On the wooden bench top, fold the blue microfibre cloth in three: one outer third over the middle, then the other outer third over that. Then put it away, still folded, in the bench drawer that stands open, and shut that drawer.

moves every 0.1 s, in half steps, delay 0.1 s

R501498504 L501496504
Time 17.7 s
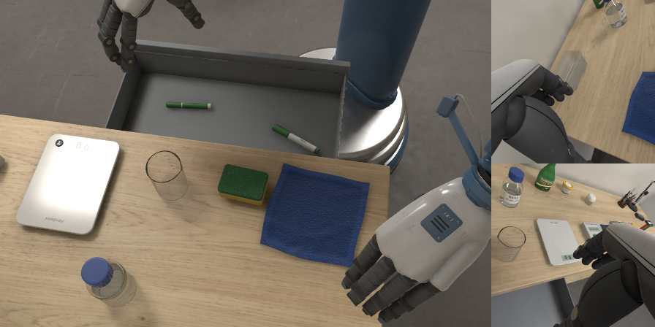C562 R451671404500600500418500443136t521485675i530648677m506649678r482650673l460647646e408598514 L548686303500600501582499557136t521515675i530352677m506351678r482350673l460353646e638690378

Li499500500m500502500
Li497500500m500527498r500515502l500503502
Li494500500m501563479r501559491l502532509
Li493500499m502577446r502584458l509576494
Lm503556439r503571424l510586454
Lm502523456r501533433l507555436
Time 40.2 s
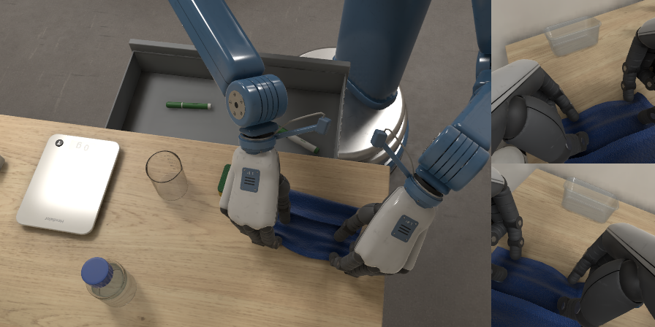C562 R505724329525597491466500406010t522544676i522589678m509561604r486557593l469555584e454652465 L533725320459590515533500594006t523452676i523413677m509438604r486443592l470444583e633717418

Rt500517495i502485495m500500495r500500496l501501496 Lt501477492i503521492m500500495r500500496l501499496
Rt501522493i503480493m500500496r500500496l501501496 Li503516494m500500495r500500496l501499497
Rt502523491i504479491m500500496r500500496 Lt501483494r499499496l501499497
Rt502523491i504478491m500500496r499501496l500501497 Lt501480492i503518493m500500496r499499496l500499497
Rt502525490i504477490m500500496r499501496l500501497 Lt501479492i503520492m500500496r499499496l500500497
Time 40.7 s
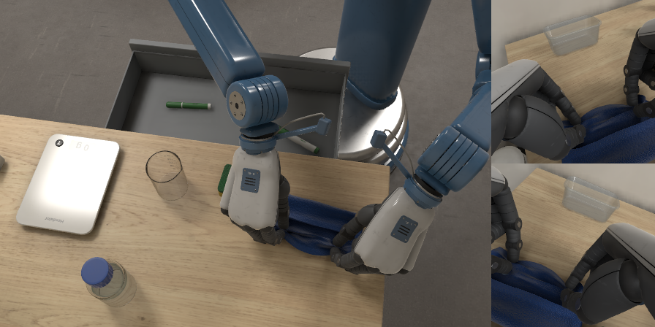C562 R505724329524597491466500406000t523556674i524578675m509562596r486557586l470557577e454653465 L533726320459590515533499594000t524443674i524421675m510438596r486443585l470442578e633717418

Ri504476490m500500496r499501496l500501497 Lt501476491i504522491m500500496r500499496l500499497
Rt502526489i505474489m500500496r500501497l500501497 Lt502474489i505525489m500500496l500499497
Rm500501497r500502497 Lt502474489m500499497r500498498
Rt500525490i502476489m500502498l500501498 Lt500475490i501524490l500499498
Rt502523492i504478491m500502498r500502498 Lt499477491i493520491m500498498r499498499
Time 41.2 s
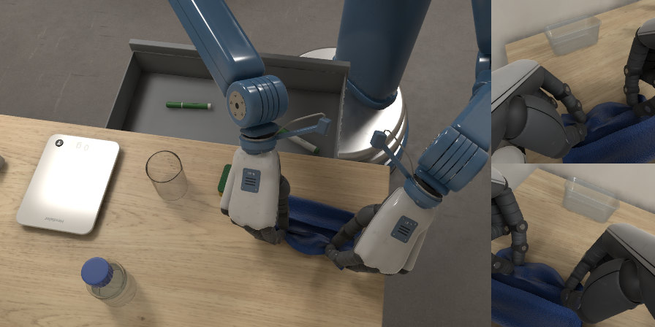C562 R505724329524597491466500406000t523556674i523577676m509562590r486559581l469559573e454653465 L533726320459590515533499594000t526442674i535424675m510437590r486441581l469441573e633717418

Rt501520493i503481492r499502499 Lt500479491i493518492r499498499
Rt501518494i503482493 Lt503481493i498518493
Rt501515495i503484495 Lt504484495i501516494r500499499
Rt501513495i503486495 Lt504486495i501515494
Rt500509497i501491497m500500503r500499502l501499502 L501502502t504491497i501510496m500500503r500501502l501501502
Rt499499500i499500500m500498510r500499505l501499505 Lt503502501i499501500m499503509r500501505l501503507
Rt498493501i498506501m500500510r501495510l502496509 Lt503509502i498494502m499502511r500503512l501502508
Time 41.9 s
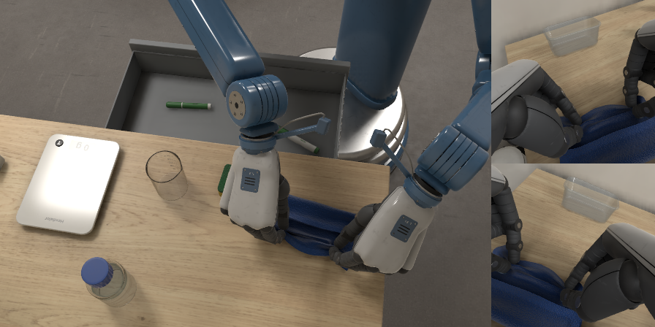C562 R505724329525597491466500406000t523556675i524578677m509564589r485561580l469559573e454652465 L533725320459590515533500594000t518442674i524422676m510436589r486439580l469440572e633717418

Rt499492502i499507502m500499512r500497511l501497509 Lt503511503i498493502l500502505
Rt498491502i499507501 Lt501511502i498494501m500500504l500500502
Rt498489502i499507501m500499505r500501504 Lt500510502i498495501m500500503r500500503l500500502
Rt498487502i499508501m499500502l500500502 Lt499511501i498492501m500500503r500500502
Rt498487502i499507501r500500501 Lt498510501i498492501m500500503l501500502
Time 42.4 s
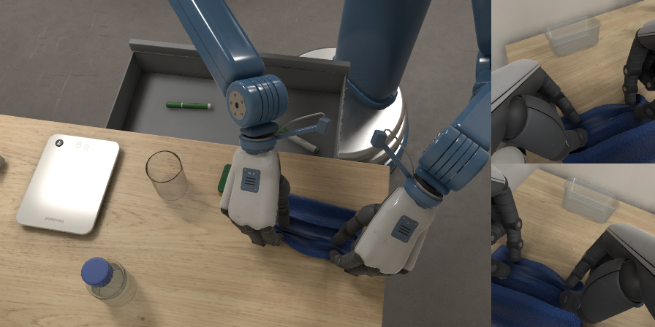C562 R505724329524597491466500406001t522551676i522585678m509562604r486557593l470555583e454652465 L533725320459590515533500594002t523451676i522416678m509438601r486443592l469443580e633717418

Rt498489502 Lt498509501m500500503l501500502
Rt498490502i499505500 Lt498507501i499494501
Rt498488501i499507500 Lt497508500i498492500l500501501
Li498492500m500500501l500501501
Rt497489501i499504500 Li498492500
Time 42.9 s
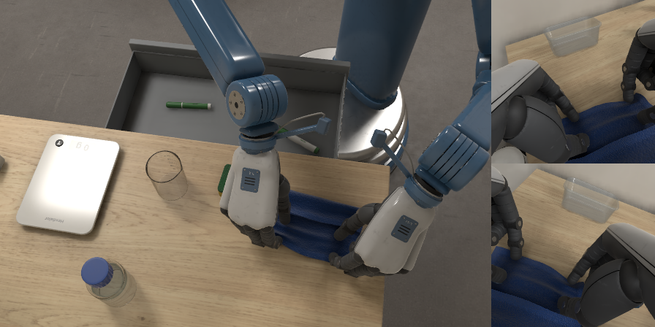C562 R505724329525597491466500406013t522543677i522592678m508562605r486557594l469555585e454652465 L533725320459590515533500594013t523459677i522411678m509438605r486443593l469443583e633717418

Rt497489501i499505500 Lt497508501i498491501l501501501
Lt497508501i498491501
Rt497489500i499506499 Lt497511501i498489501
Rt497489500i499505499 Lt497512501i499489500
Ri499503500
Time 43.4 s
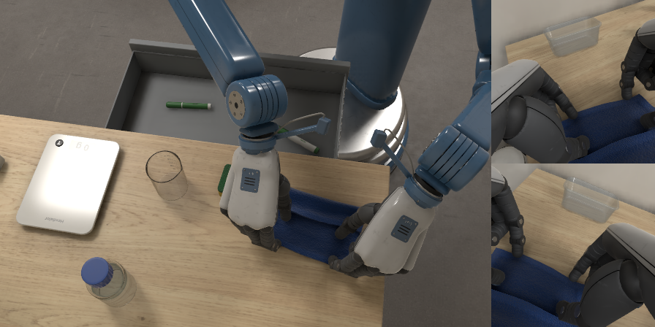C562 R505724329525597491466500406023t521536677i521598678m508562605r486557594l469555585e454652465 L533725320459590515533500594019t522462676i521405678m509438606r486443593l470445584e633717418

Rt500503500i501496500
Rt501517498i502484498m500500497r500501497l501501497 Lt500497500i501505500m500500499
Rt500502500i500499500m500500501r500500501l501500500 Lt501484497i503519497m500500496r500500497l500499497
Rt500502500i500499500m500500501r500500501 Lt502471493i504531493m500501495r500500496l501500496
Rt500509498i501491498m500500498r500500499l500500499 Lt502466490i504532490m500500495r500500496l501499496
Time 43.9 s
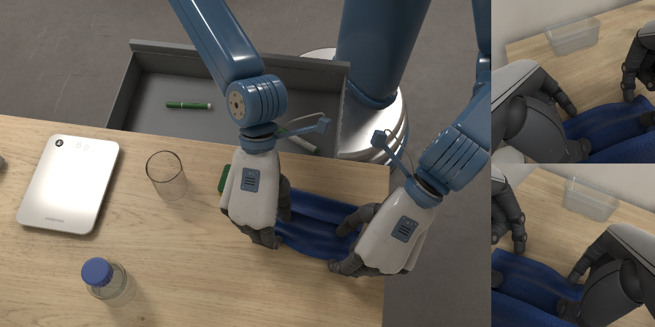C562 R505724329525597492466501406015t522541675i522591677m509562603r486557592l470556583e454652465 L533725320459590515533499594022t522464676i522403677m509438604r486443593l470445584e633717418

Rt500517496i502481495m500500495r500500496l501500496 Lt501482494i502516495m500500495r500500496l501499496
Rt500514497i501486497r500500496l501501496 Lt500495499i501504500m500500495r500500496
Rt500504500i500497500m500500495r500500496l501501496 Lt499502502i499497502m500500496r500499496l501499497
Rt499496502i499504502m500500496r500500496l501501496 Lt498508503i498492503m500500496r500499496l500499497
Rt499495502i499505502m500500496r500501496 Li498492503m500500496r500499496l500499497
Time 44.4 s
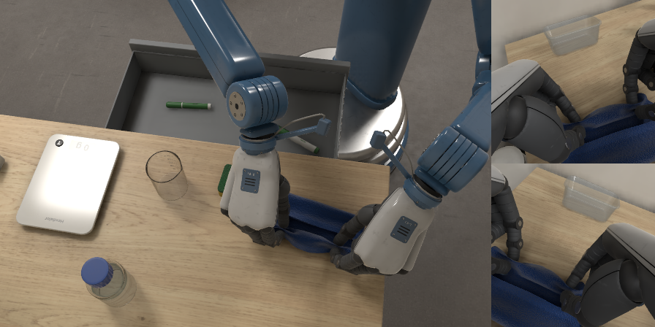C562 R505725329524597491466500406000t523552673i523580674m509562599r486557589l470556580e454653466 L533726320459590515533499594000t523445673i524420674m509438596r486443586l470443578e633717418

Rt499494502i499504502m500500496r500501496l500501497 Lt499506502i499496502m500499497r499499497
Ri499503501m500500496 Lm500499500r499498499l501500500
Rt499494502i499502501m500501499r499502499 Lm500500502r499499502l500501502
Ri499502501m500500502r499501501l500500502 Li500499500m499500504r500500503l500501503
Rm500500504r500500503l501499503 Lt499503501m499500504r500501503l501501503
